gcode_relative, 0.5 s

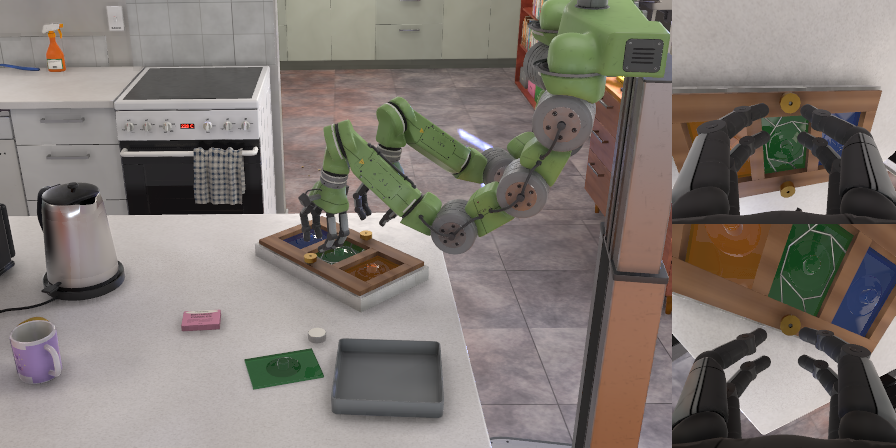R 481 -36 103, 17 8 -98, 96 -23 15, 35, tips 18 -26 146, 18 25 146, -18 25 146, -18 -25 146. L 586 121 104, 21 -4 -98, 77 -61 19, 34, tips 18 26 146, 18 -25 146, -18 -25 146, -18 25 146. Base. Camera 229 1769 918, 17 -89 -42, -98 -19 -1

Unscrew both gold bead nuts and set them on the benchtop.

T1 G91 G1 X11.1 Y-0.4 Z-29.1 A-3.9 B8.6 C-7.1 S37.9
T2 G91 G1 X7.8 Y-7.7 Z-29.1 A1.8 B10.5 C-12.2 S37.3
